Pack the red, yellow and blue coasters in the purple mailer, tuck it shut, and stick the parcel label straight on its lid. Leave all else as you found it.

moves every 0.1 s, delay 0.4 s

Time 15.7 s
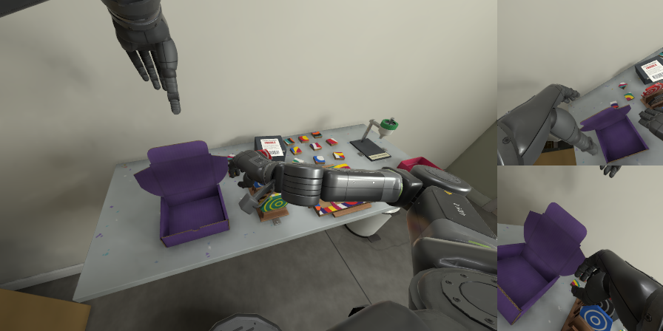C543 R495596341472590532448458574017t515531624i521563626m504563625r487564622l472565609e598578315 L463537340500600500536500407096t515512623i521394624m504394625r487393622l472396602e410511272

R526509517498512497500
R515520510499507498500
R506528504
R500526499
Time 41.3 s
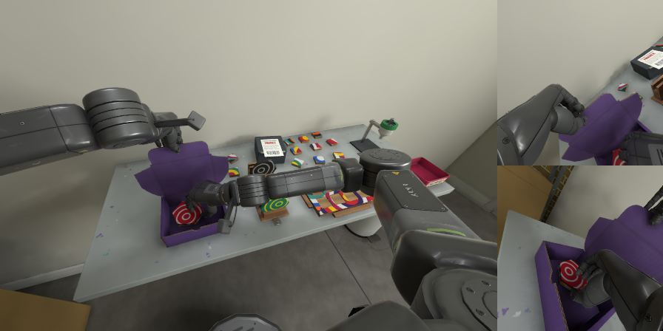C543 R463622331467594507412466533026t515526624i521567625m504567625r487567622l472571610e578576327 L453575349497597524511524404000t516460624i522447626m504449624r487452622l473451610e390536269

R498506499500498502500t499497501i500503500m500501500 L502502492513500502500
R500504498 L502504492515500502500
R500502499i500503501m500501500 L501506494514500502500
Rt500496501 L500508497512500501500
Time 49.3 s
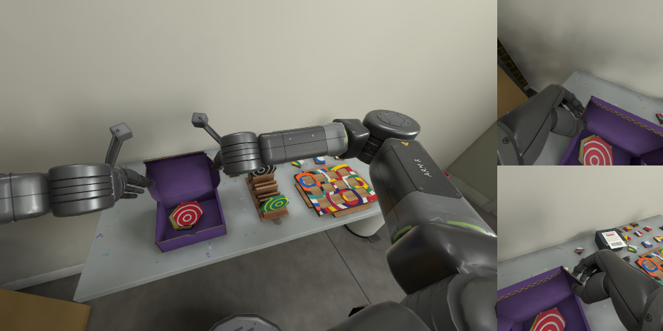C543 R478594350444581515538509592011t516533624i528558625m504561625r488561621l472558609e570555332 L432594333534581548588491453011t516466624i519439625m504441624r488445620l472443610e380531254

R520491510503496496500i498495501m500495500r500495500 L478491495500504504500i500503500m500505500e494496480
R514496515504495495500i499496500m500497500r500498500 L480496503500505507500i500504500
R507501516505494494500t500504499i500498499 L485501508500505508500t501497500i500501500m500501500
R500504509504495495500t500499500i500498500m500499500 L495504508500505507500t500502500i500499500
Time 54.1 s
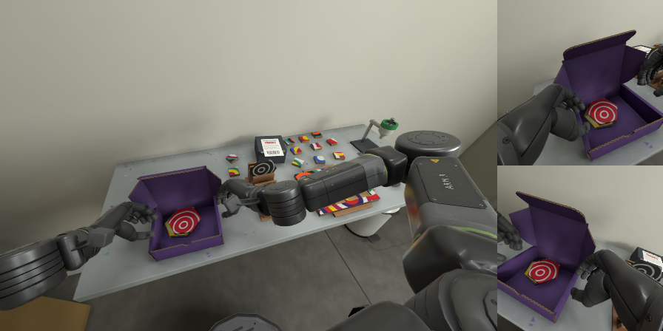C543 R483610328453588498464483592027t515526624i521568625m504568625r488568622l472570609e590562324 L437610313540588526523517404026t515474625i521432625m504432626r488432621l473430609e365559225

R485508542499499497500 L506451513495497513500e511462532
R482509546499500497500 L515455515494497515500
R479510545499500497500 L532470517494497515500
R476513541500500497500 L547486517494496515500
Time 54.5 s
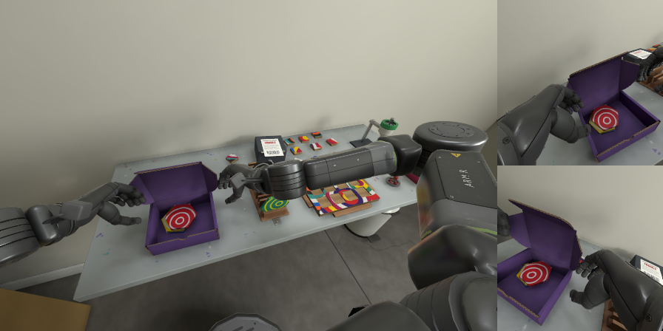C543 R483607337454589496461483590035t515522624i521572625m504572625r488573622l472574609e594555323 L432596316535591523520517403035t515478625i521428625m504428626r488427621l473425609e365550224

R472514530500500497500e463501514 L553498516495497514500e548469570
R470516518e462503513 L550500515496497513500
R475512508500500498500e470504509 L537500510497498509500
R484508502 L524500505498499505500
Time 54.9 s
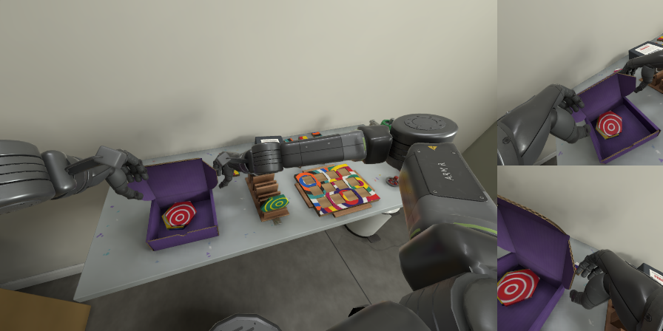C543 R476611355458591494459487590036t515522624i521572625m504572625r488573622l472574609e585554327 L440582322515598516521513403036t515479625i521428625m504428626r488427621l473425609e371535240

R492502500 L510499501500500502500
L503499499500500501500
hold
hold
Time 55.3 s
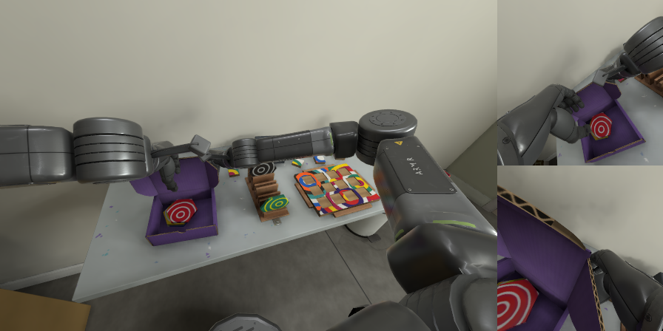C543 R464617362461592493458489590036t515522624i521572625m504572625r488573622l472574609e569555332 L458582327498599510523510403036t515479625i521428625m504428626r488427621l473425609e392524265

R505497501500502500500t500503500i500498500m500498500r500497500l500497500 L496498494t500496500i500502500m500503500r500502500l500503500
R513494503500504501500t500509500i500492500m500492500r500492500l500492500 L490498487500499499500t500493500i500508500m500508500r500508500l500508500
R524488506500508503500t500506500i500493500m500495500r500494500l500495500 L477497481502497496500i500511500m500511500r500511500l500511500
R534484508499512504500t501509498i500496499m500498499r500495500l500495500 L464498478504495493500t500495500i500505500m500506500r500505500l500505500
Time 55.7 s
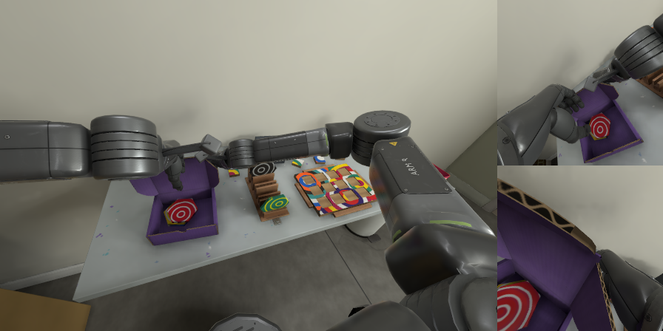C543 R464618363461592494458489590036t515522624i521572625m504572625r488573622l472574609e569556332 L459582327497599510523511403036t515479625i521428625m504428626r488427621l473425609e393523267

R537480506499516504500t500501500i500498500m500498500e532496489 L451499479506492489500t500495500i499505500m500504500r500505500l500504500
R534478501499518505500t500503500i500496500m500495500r500495500l500495500e527495489 L444501481507490487500t500496500r500502500
R524478492500519505500m500496500 L441502483507489485500t500497499i500503499m500502499
R515479483500520505500t500501500i500499500m500499500 L442503485507488485500t500491497i500506498m500503498
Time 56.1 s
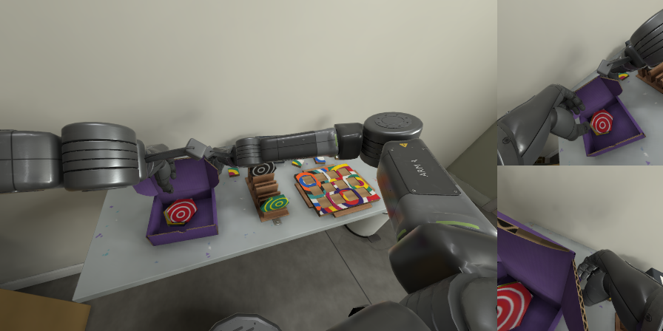C543 R470615365459591497466488593023t515528624i521566625m504566625r488566622l472568609e573556331 L452581322500599512526511404021t515472625i521436626m504437626r488436622l473434609e389524262

R508479478499520505500t501512497i499494498m500497499 L444505491507488485500t499499500i501500500m500501500
R506479477499519506500t500501500i500499500m500498500 L450508500507488486500i500499501m500499501
R505479476499519506500t500504499i500497500 L461514518507489486500i500497501
R505481478499518505500t501510496i500494498m500497499e485494506 L474519534507490487500e499512504
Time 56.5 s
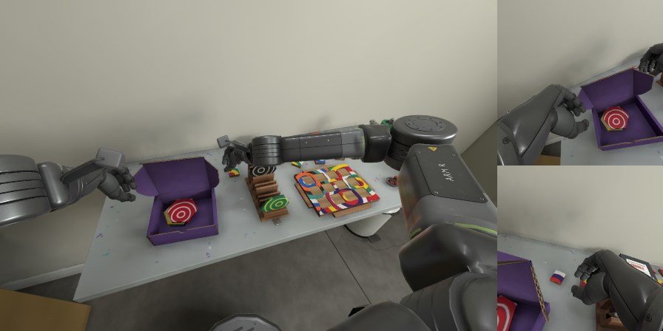C543 R483606364452587509495487599016t515532624i521562625m504563625r488561622l472563609e585555327 L428582315519595524544514411011t516466624i521441625m504440625r488438621l473436609e368537231

R504485483499514503500t500499500i499500500m499500500 L487522543505492490500
R503490489500509502500t499494502i500503501m500500501 L496520544504494493500
R501495494500505501500 L501515534503496495500
L502508522502497497500
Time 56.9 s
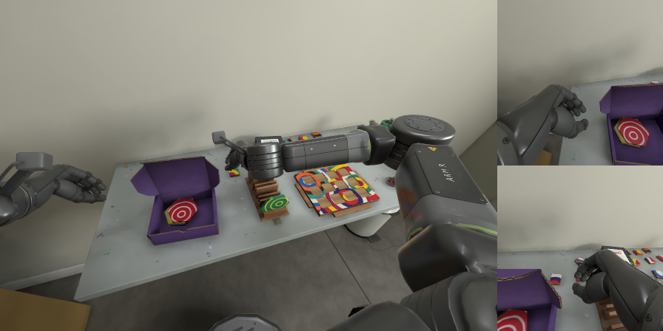C543 R485598357449584520520489597009t515537623i521559625m504561625r488561622l472563609e584555328 L413586320531588535558512419013t515467624i521439625m504439626r488438621l473436609e365545219

L502502509
L502499502501499500500
hold
hold
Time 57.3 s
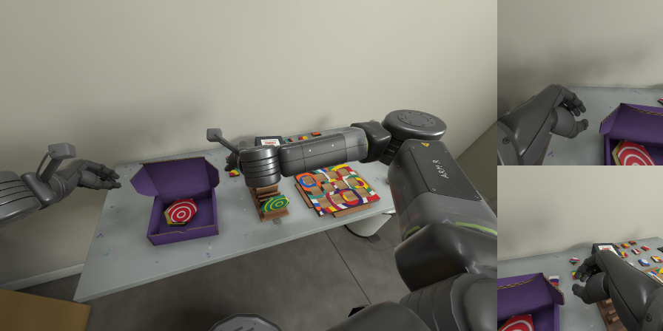C543 R486595352450583526532490594012t515534624i521561625m504561626r488561622l472563609e580553329 L411594335537583542565510424013t515467624i521439625m504439626r488438621l473436609e366549229

hold
R501499499
hold
hold
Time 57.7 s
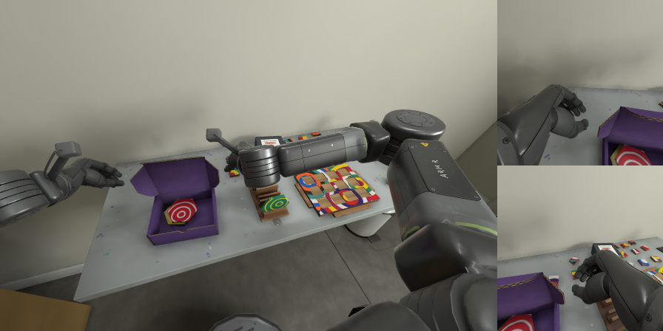C543 R486595353450583526532490594013t515533624i521561625m504560626r488561622l472563609e579553330 L411594337537582543566510425013t515467624i521439625m504439626r488438621l473436609e367549231

L501498500
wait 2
L501499499
hold
R498500498 L504500499
R493502495500500501500 L510503500
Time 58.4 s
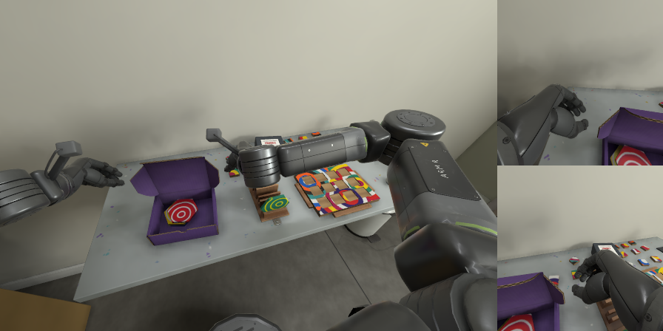C543 R486595352450583526532490594013t515533624i521561625m504560626r488561622l472563609e579553330 L411594337537582543566510425013t515467624i521439625m504439626r488438621l473436609e367549232

R487504492 L516504500501500500500
R483503490 L521504498
R481502489501498500500e480500507 L523502497501502501500
R481500490501494499500 L524501498500506502500e503497511
R484499493501490498500 L521499500500509503500t501500500
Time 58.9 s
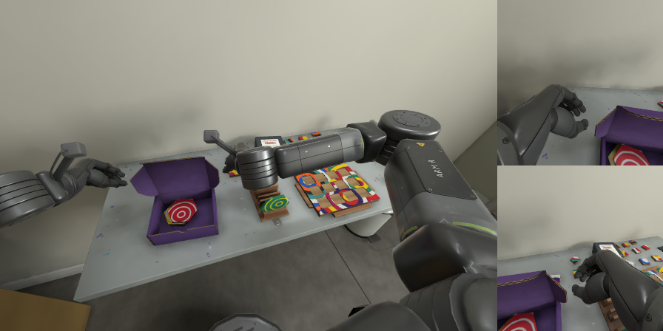C543 R483596351449582526532490594013t515533624i521561625m504560626r488561622l472563609e576554331 L414596337537582544566510425013t515467624i521439625m504439626r488438621l473436609e367550234

R487498495501489498500t501499500 L517498501499511503500
R489498497501488497500 L514498501499513503500t502501500
R490498497501486497500t502499501 L512498501500515503500
R492498497501487497500t503499501 L509498501501513503500
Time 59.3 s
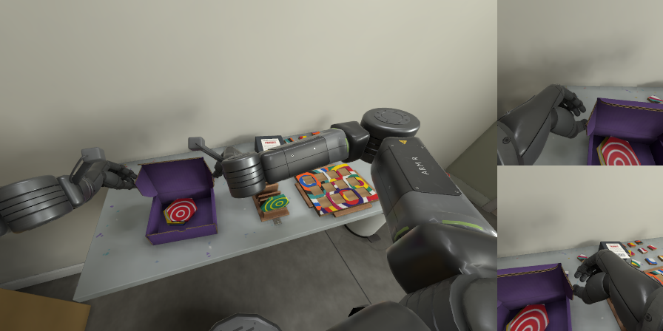C543 R477596347449583524527489596012t514533624i521561625m504560626r488561622l472563609e571554332 L422596337537583542562512422013t514467624i521439625m504439626r488438621l473436609e368550237

R496499497501493499500t503499501 L506498500t503502501
Lt502502501
Rt502499500 Li501502500
Ri501497499 Li501503500
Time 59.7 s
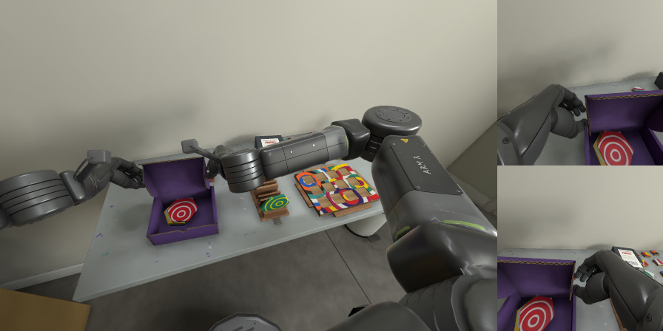C543 R472596346449585516509487599013t514533624i520561625m504560626r488561622l472563609e570553332 L427596337540585534546514412012t514466624i520438625m504439626r488438621l473436609e369548238

R497500496501498501500t501497500i502498499m500502499r500502500l500502500 L506499498501502500500t501503500i502502499m500499499r500499500l500499500
R499502490505495501500 L507502492505504501500t501503500m500499500
R500505482509493501500t500497500m500502500e502504500 L509505484509507503500t501503500m500499500
R502509474510494501500t499499500e498507501 L511508476510506503500
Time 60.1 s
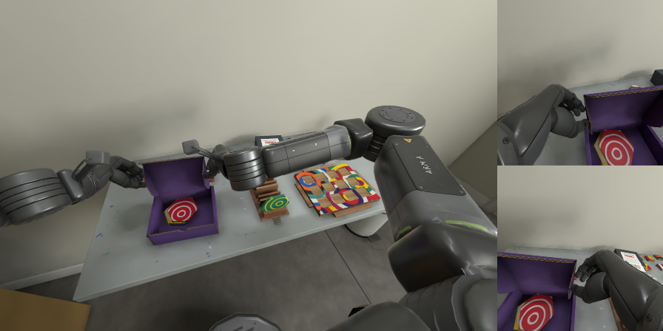C543 R472596346450585515506486599014t516533625i520563626m504560626r488561622l472563609e572553332 L427596337540585534544514411014t515467625i520437626m504439626r488438621l473436609e369548238

R502513469508496501500t499499500i502499500m500502500r500501500l500501500 L512513472508504502500t499501500i502500500m500498500r500498500l500498500
R502520467505495500500m500501500 L512520469505505501500t499500500
R502525468502493499500r500501500 L512525470501507501500
R504528474498492497500e500514499 L510528474497509501500
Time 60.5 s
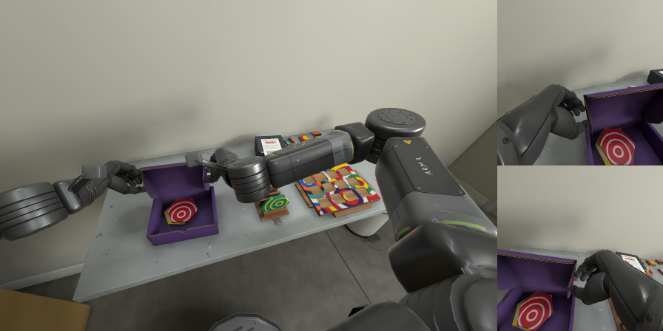C543 R473597343449583520501478597018t516530625i521563625m504562625r488563622l472565609e572554332 L427597333539584539539523411017t516470625i520437625m504438625r488437622l472436609e367550234

R505527481495491496500t499499500i501502500m500502500r500502500l500502500e507508497 L505527481494509502500t500501500i500499500m500499500r500498500l500498500
R505525488493491496500i500503500e511504496 L502525487492509502500
R505521492492491496500i499503500e513500496 L500521492491508501500i499498500m500499500r500499500
R503514497493494497500t500499500 L500514496492506500500
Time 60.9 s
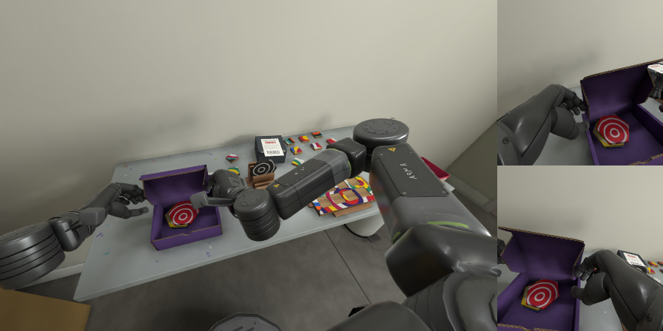C543 R475605331448582521494472596018t516530625i522562625m504564625r488564622l472566609e570560332 L431605322540582540532529410019t515470625i522436625m504436625r488436622l472434609e366557226

R502506500495496498500 L500506499494504500500
R501502499497498499500i499500500
hold
hold
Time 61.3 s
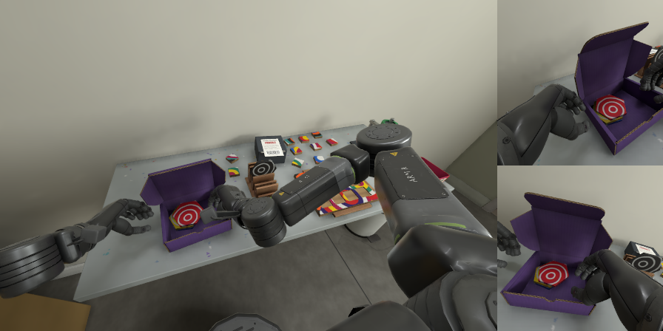C543 R476615326451587507481482596022t515529625i522565625m504566625r488566622l472568609e574562331 L431615317542587526521519404021t515471625i522435625m504435625r488434622l472432609e365557224

hold
R502495501t500503500i500498500m500497500r500497500l500497500 L497498497500498500500t500496500i500502500m500503500r500503500l500502500
R505491502t500504500i500496500m500495500r500496500l500496500 L493497495499495500500i500504500m500504500r500505500l500505500
R512486505499502500500t500504500i500496500r500496500 L487495492498489499500t500499500i500502500m500501500r500504500
R519484507498504501500t501507498i500497499m500499499 L484492491498485498500t500493498i499503499m500502499
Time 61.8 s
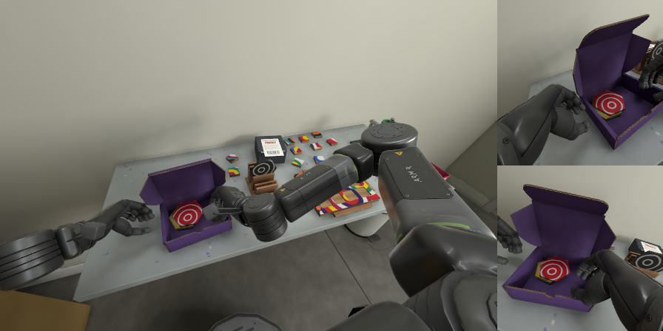C543 R476616325452588503479485597022t515528625i521565625m504566625r488566622l472568609e576562331 L431616316543588522519515403021t515471625i521435625m504435625r488434622l472432609e365555225

R529485512497508502500t500501500i500499500m500499500e531488487 L488487496498483498500t500499500i500502500m500501500e500497495
R534487517496511502500 L494483505498482498500t500496499m500502500e501493509
R531487524495513502500 L499481511498481499500t501493498i500503499m500502499
R522484530494513503500 L500480514497481498500t500502500i500500501m500501500
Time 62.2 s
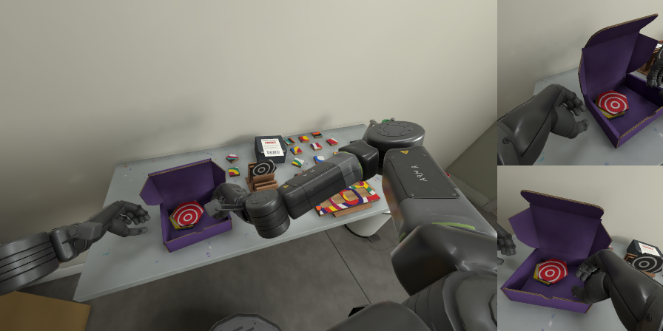C543 R479613327452588503480486597014t515532624i521562625m504561625r488562622l472564609e581559329 L428615314542588525529513405016t515468625i521438625m504438625r488438622l472436609e365556220

R507481534495511502500 L500479514497481498500i500499500
R495479536497509502500 L499479514497481498500m500499501
R489480533498507501500 L499480513498481498500
R490483526498505501500e488488506 L499481512498483499500
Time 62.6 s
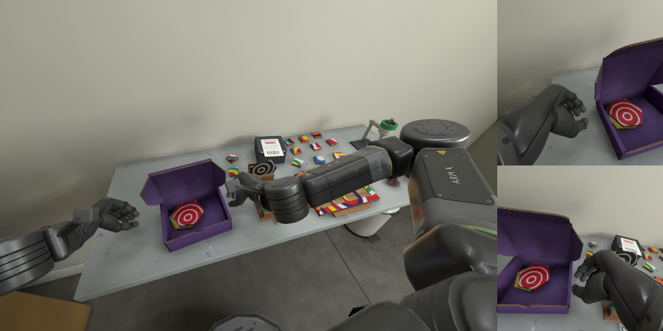C543 R491607335450586505496492600013t515533624i521561625m504561625r488561622l472564609e593554323 L424609317536587533552510415006t516462623i521441624m504440625r488439622l472437609e365553227

R493488518498503501500 L500485509498487499500
R496492510499502500500 L501489506499491499500
R499496504 L501494502500495500500
hold
